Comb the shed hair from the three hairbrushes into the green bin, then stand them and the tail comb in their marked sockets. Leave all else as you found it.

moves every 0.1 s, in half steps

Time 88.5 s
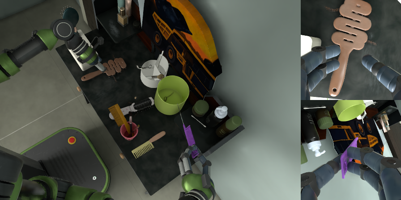C567 R547681286501541591405471514000t500488647i512502645m488500643e448679252 L465733386530594517563493423031t500524645i512477646m488477647e375678335

L488500502476536559500
L494496502487522537500
hold
hold
hold
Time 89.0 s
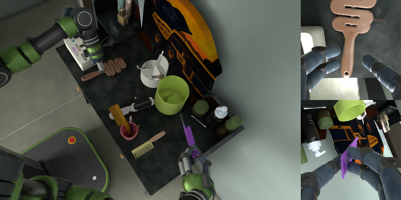C567 R547681286501541591405471514000t500488647i512502645m488500643e448679252 L463734385501600500548500412031t500524645i512477646m488477647e387679345

hold
hold
L500510500
L500524500500502500500
L500542500
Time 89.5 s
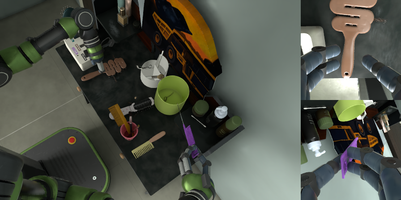C567 R547681286501541591405471514000t500488647i512502645m488500643e448679252 L463734385500600500548500412031t500524645i512477646m488477647e388679346

L500554500
L500560500
L497558500
L497548500
L497534500
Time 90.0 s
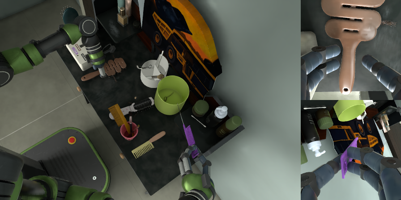C567 R547681286501541591405471514000t500488647i512502645m488500643e448679252 L463746385500600500547500412031t500524645i512477646m488477647e388679347

hold
hold
L499502498
hold
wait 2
Lt500496500i500504500m500505500
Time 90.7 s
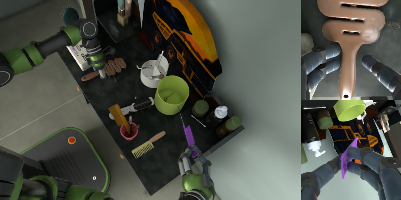C567 R547681286501541591405471514000t500488647i512502645m488500643e448679252 L463749385500600500547500412031t500524645i512477646m488477647e389679347

hold
Lt500496500i500504500m500505500
Lt500496500i500504500m500505500
Lt500496500i500504500m500505500
Lt500501500i500500501m500505500
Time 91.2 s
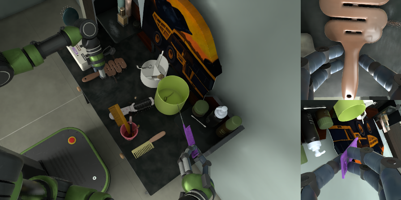C567 R547681286501541591405471514000t500488647i512502645m488500643e448679252 L463749385500600500547500412020t500519645i512481647m488483647e389679347

Lt500496499i500503499m500503499
Lt500487495i500510496m500509496
Lt500478490i500516493m500515493
Lt500478489i500517493m500517492
Lt500479490m500518492
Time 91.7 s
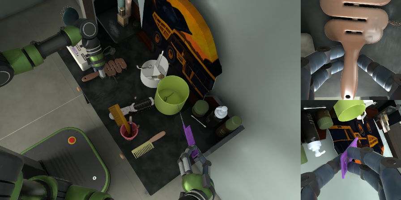C567 R547681286501541591405471514000t500488647i512502645m488500643e448679252 L463749385500600500547500412016t500517644i512483646m488484646e389679347

Lt500480491m500519492
hold
hold
L508478501533504477500
L520450502566512455500
L535410504595522436500
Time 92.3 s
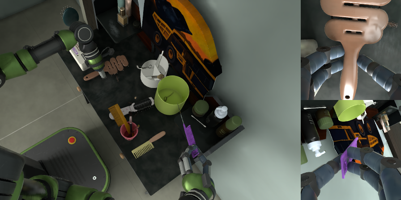C567 R547681286501541591405471514000t500488647i512502645m488500643e448679252 L465745386513597519545512411016t500516644i512483646m488484646e383679342

L548372507610530429500
L566344504614542428500
L587332498617554431500
L614342480616568439500
L637362461615578450500
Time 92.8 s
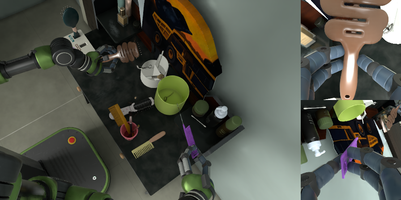C567 R546681286501541591405471514000t500488647i512502645m488500643e448679252 L483715387564544563532559426016t500516644i512483646m488484646e361676333

L661402440611584464500
L680440425603586476500
L683478419590582489500
L674500424577576498500
L639510441557560502500
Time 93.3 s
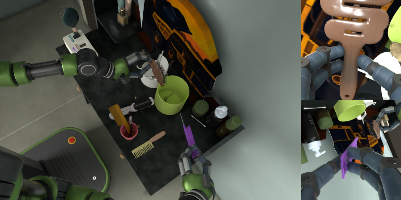C567 R547681286501541591405471514000t500488647i512502645m488500643e448679252 L518705373595501531510593465016t500516644i512483646m488484646e377679341

L600510458538542505500
L556506477521526503500
L527502488
hold
hold
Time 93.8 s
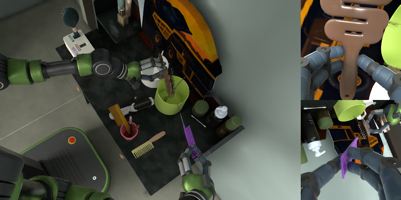C567 R547681286501541591405471514000t500488647i512502645m488500643e448679252 L528707368599500517504597477016t500516644i512483646m488484646e389679344

Li500516494m500520491
hold
R497500503
R491500505
R486502512501500502500
R481504521
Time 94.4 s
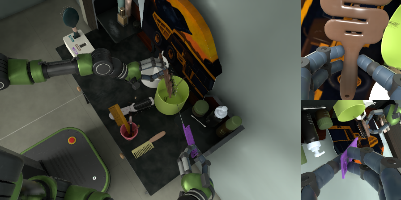C567 R546681286501541591405471514000t500488647i512502645m488500643e447679252 L529707368599500517504597477016t500516644i512483646m488484646e389679344

R479508531504502502500
R481512542
R483514551
R486514558
R487514563
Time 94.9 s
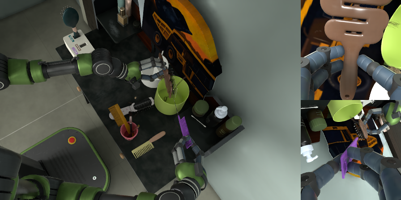C567 R543684295501540592406470514000t500488647i512502645m488500643e442679253 L529707368599500517504597476016t500516644i512483646m488484646e389679344

R487514566
R487516566
R487514566
R487514566
R489516564
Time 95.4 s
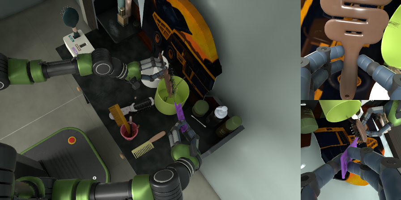C567 R541687308501540592406470514000t500488647i512502645m488500643e439678252 L529707368599500517504597476016t500516644i512483646m488484646e389679344

R489514561
R490512550
R494508536
R505504522
R519500513i500485492m500482488 L496498498500500503500
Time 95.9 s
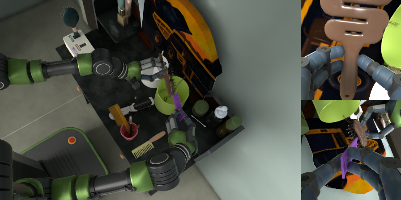C567 R540690317501540592406470514000t500488647i512502645m488500643e439678251 L528707368599500517504597476016t500516644i512483646m488484646e389679344

R531500508 L493496498499500511500
R536500506 L489494499498500520500
R536498506 L483490499496500532500
R534498506499500498500 L479490500494500539500t500481492m500521490
R525494508494500500500 L474486501493500548500
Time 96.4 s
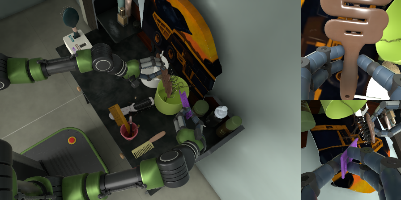C567 R547690319501540592406470514000t500488647i512502645m488500643e446679252 L526706368597515516489596474016t500517644i512483646m488484646e390679344

R516492510487500497500 L474486501494498549500
R506484516475500495500 L476486499495498546500
R497478521462500495500 L479488500495500541500i500515495m500520491
R490470535447500493500 L484490500496500529500
R486464546437500490500 L490494501497500518500
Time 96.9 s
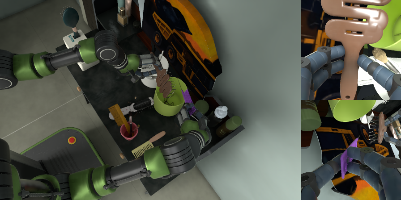C567 R548688322502553585405474518000t500488647i512502645m488500643e452679254 L522705368589542516464588471016t500517644i512484646m488485646e396678345

R486464561427500488500
R485468575422502487500
R484478587420502489500
R483488592423502489500
R484498587431502490500
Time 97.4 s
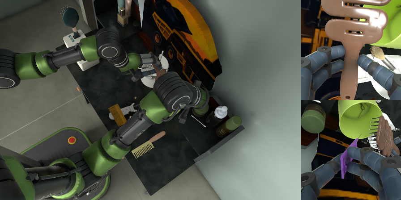C567 R546684336508590544404496527000t500488647i512502645m488500643e466675268 L522705368587547515459586470016t500517644i512484646m488485646e397678346

R483506577443502491500
R486510558458500493500
R489508540471500496500
R494506521
hold
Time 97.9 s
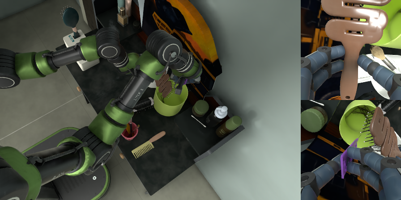C567 R544686347513598516404508527000t500488647i512502645m488500643e471671283 L521705368587547515459586470016t500517644i512484646m488485646e397678346

hold
R499498498499500498500 L499498498
R499498498
hold
hold
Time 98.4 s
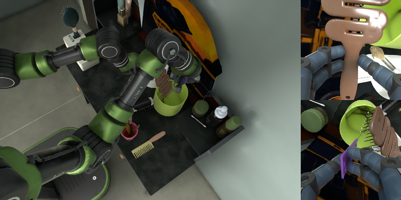C567 R544686348513598514404509527000t500488647i512502645m488500643e471670283 L522705368587547515459586470016t500517644i512484646m488485646e397678346

R499486498502498499500 L479502515495492491500
R497472497502496499500 L456506534488482479500
R496446493503490497500 L414506562474464457500
R495424488505486496500 L378502582463448437500
R496412477506482495500 L353490589457430421500
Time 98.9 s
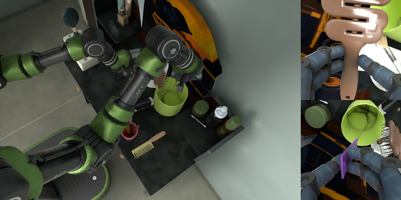C567 R544679347514598516403510523000t500488647i512502645m488500643e472670284 L512706376591533524481587455016t500517644i512484646m488485646e382679342

R499410467508480494500 L342480591455420412500
R503420448508478494500 L336480591458412413500
R506434432508478494500 L336486591467408418500
R508454423507480496500 L341494584491410427500
R507468421506484495500 L349494572513416437500
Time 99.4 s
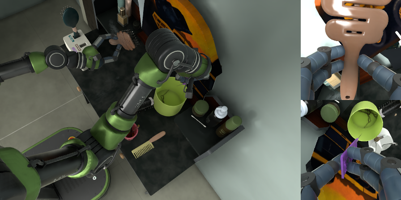C567 R544664337515596523401513509000t500488647i512502645m488500643e474671280 L480702395572495570556563447016t500517644i512484646m488485646e355673329

R507478421505488496500 L358498564522416442500
R507484421505488496500 L364510562515410437500
R506486427503490497500 L372530563503402432500
R505492441 L387552558489396431500
R505494459502496499500 L411562546479392431500
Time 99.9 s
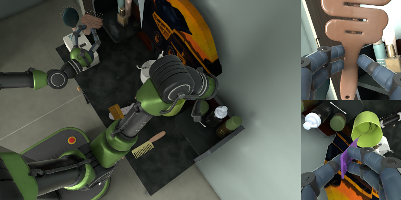C567 R546661324515595527401515502000t500488647i512502645m488500643e473673272 L455703408518471594593536493016t500517644i512484646m488485646e357675335

L440560532473394437500
L466550515474404444500
R498498494 L485532504478424458500
L497518500484448472500
hold
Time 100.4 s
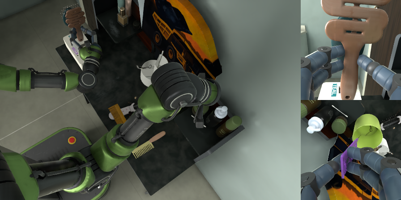C567 R547661320515595528401515501000t500488647i512502645m488500643e473674270 L443714413448494585585502553016t500517644i512484646m488485646e381679342

hold
L502500499497494497500
hold
hold
hold
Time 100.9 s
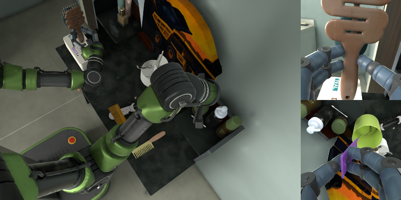C567 R546661320515595528401515501000t500488647i512502645m488500643e473674270 L443714413442497582582501558016t500517644i512484646m488485646e384679343

L499502498
L499508498
L500516497
Ri500484491m500483489 L500524497
L500536497
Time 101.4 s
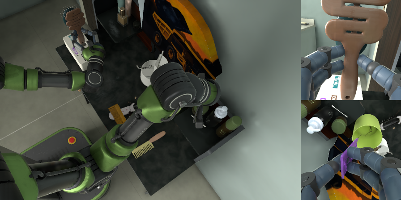C567 R547661320515595528401515501000t500488647i512502645m488500643e473674270 L444717413442497582582501558016t500517644i512484646m488485646e386679343

L500544500
L500552500499500498500
L497554500
L499552498
L499548498
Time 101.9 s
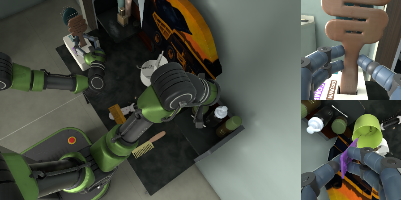C567 R547661320515595528401515501000t500488647i512502645m488500643e473674270 L444727413442497582582501558016t500517644i512484646m488485646e392678344

L499536498
L497526500
L497514500
hold
L499502498
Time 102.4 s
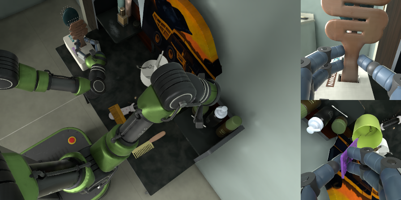C567 R547661320515595528401515501000t500488647i512502645m488500643e473674270 L444732413442498582582500558016t500517644i512484646m488485646e396678345

hold
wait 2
Lt500490496i500508497m500511496
Lt500501500i500501500m500501500
Lt500501500i500498500m500499500
Lt500502500i500497500m500497500
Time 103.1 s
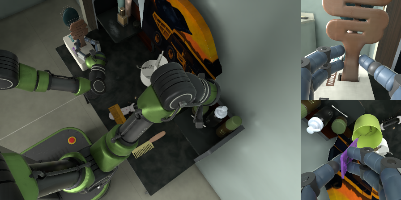C567 R547661320515595528401515501000t500488647i512502645m488500643e473674270 L444732413442498582582500558019t500520645i512483647m488484646e396678345

Lt500502500i500496500m500496500
Lt500506500i500493500m500493500
hold
Lt500504501
Lm500498500
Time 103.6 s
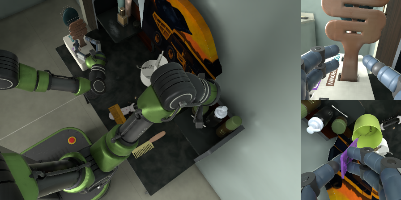C567 R547661320515595528401515501000t500488647i512502645m488500643e473674270 L444732413442498582582500558033t500526645i512475647m488476646e396678345

hold
R496498495503502500500 L500500497m500499500
R492496491505508503500 L504500492
R487496482512518508500 L510500481
R478496471520530515500 L520498470
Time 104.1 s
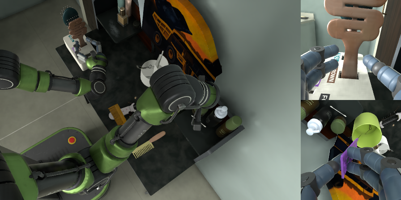C567 R546660318514594531401513507000t500488647i512502645m488500643e472674270 L445732411442498582582500558034t500526646i512475647m488475646e397678345

R472500461525540518500 L533494452501520502500
R468504456530546520500 L550488429506554500500
R467510455532548520500 L559478409507586502500
R464514454532548520500 L561466392508604501500
R464520457531546521500 L555450378507612502500
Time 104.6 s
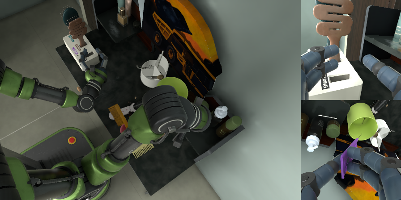C567 R540662310514588546408494538000t500488647i512502645m488500643e467676264 L457729396483495598599500517034t500526646i512475647m488475646e384679342

R467524460530544520500 L548438368504616502500
R475524467525538518500 L538426361498616504500
R481520474519528513500m500484490 L527416358490614506500
R487514482511518509500 L518408360479608512500
L512404365467602523500
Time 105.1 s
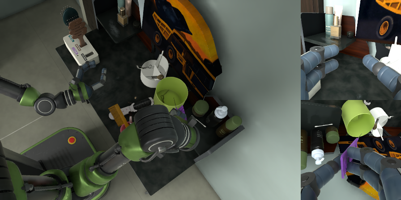C567 R536666305516582555419479555000t500488647i512502645m488500643e458678258 L466716372550500587587501450034t500526646i512475647m488475646e350672351

L507414387466586531500
R496500498500502500500 L505438422473560527500
L510460453484538518500
L517472467491526511500
L517482480493518511500
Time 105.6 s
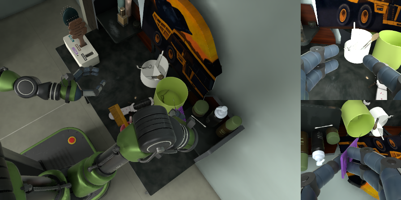C567 R535666304516582555420478556000t500488647i512502645m488500643e457678257 L469705355579524556558501419034t500526646i512475647m488475646e334664350

L514492488493514514500
L510498494493510516500
R499498498 L512498493496510517500
L513496494494510515500
L515494493494510515500
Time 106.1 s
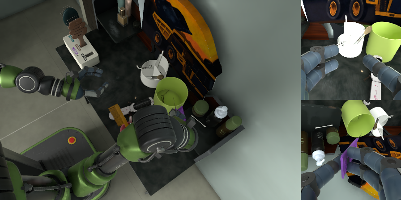C567 R535666304516582555420478556000t500488647i512502645m488500643e458678257 L472704354580534549551503414034t500526646i512475647m488475646e334665344

L515494493493512514500
L515494490493512514500
L523510494487512522500
L543554498468512543500
L562596500450514565500
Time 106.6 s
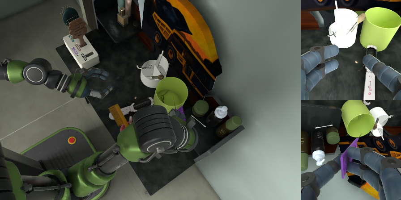C567 R535666304517582555420478556000t500488647i512502645m488500643e458678257 L478709352576553537543500410034t500526646i512475647m488475646e340668338

L576622497439514583500
L577624485438516591500
L571610469446518595500
L559584458460520586500
L541550458473518567500
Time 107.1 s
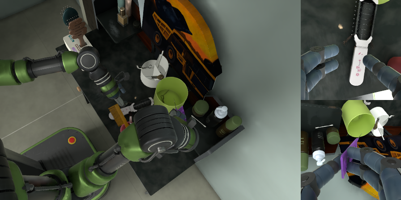C567 R536667305516582555420478556000t500488647i512502645m488500643e458678257 L491733347533594502536489407034t500526646i512475647m488475646e379679341

L524526464485514547500
hold
hold
L500500497498502504500
hold
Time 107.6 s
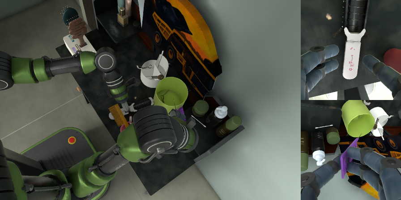C567 R535666304516582555420478556000t500488647i512502645m488500643e457678257 L493735343518598496533490406034t500526646i512475647m488475646e393678344

hold
hold
L497510497497500500500t500503500i500498500m500497500
L497524497496500498500
L499542496494500500500i500498500m500498500
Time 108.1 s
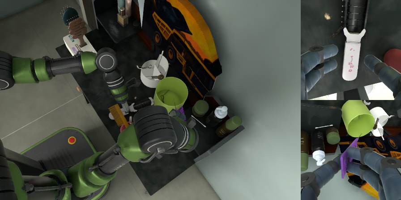C567 R535666304516582555420478556000t500488647i512502645m488500643e457678257 L493737343518598494533489406038t500528646i512473647m488473647e393678345

L502556496493500498500
L506560495
L506558495
L507546496
L505532496
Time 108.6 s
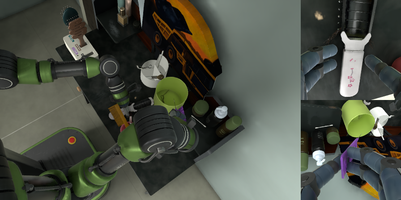C567 R535666304516582555420478556000t500488647i512502645m488500643e457678257 L495748342519598492533486407039t500529646i512473647m488473647e396678345

L502518496
L499508498
hold
hold
hold
Lt500495500i500505500m500505500
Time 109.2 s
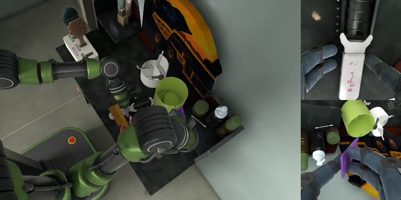C567 R535666304516582555420478556000t500488647i512502645m488500643e457678257 L495750342519598492533486407039t500529646i512473647m488473647e397678345

hold
Lt500495500i500505500m500505500
Lt500495500i500505500m500505500
Lt500495500i500505500m500505500
Lt500500499i500505500m500500499
